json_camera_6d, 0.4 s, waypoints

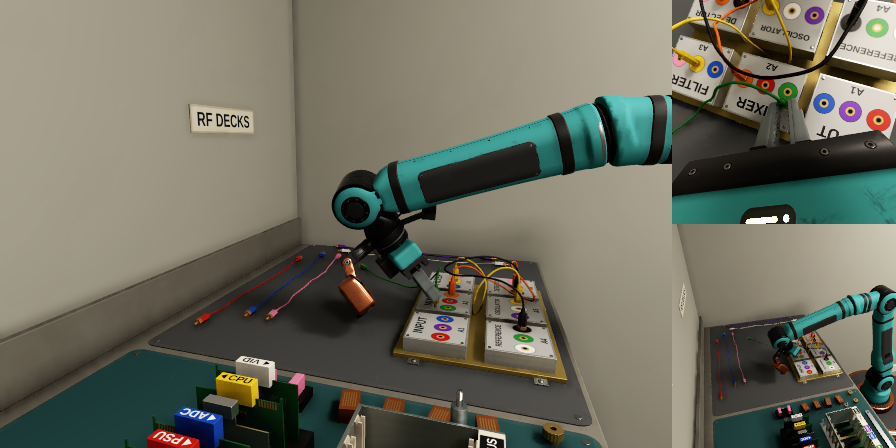R 176 126 796, 61 75 25, 18 18 -97, 12. Base. Camera 342, -1 -98 -19
{"arm": {"position": [0.176, 0.126, 0.796], "rotation": [0.774, -0.632, 0.022, 0.178, 0.184, -0.967], "gripper": 0.012}, "base": [0.000, 0.000, 0.000]}

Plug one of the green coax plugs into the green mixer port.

{"arm": {"position": [0.193, 0.125, 0.793], "rotation": [0.775, -0.631, 0.022, 0.178, 0.185, -0.967], "gripper": 0.000}, "base": [0.000, 0.000, 0.000]}
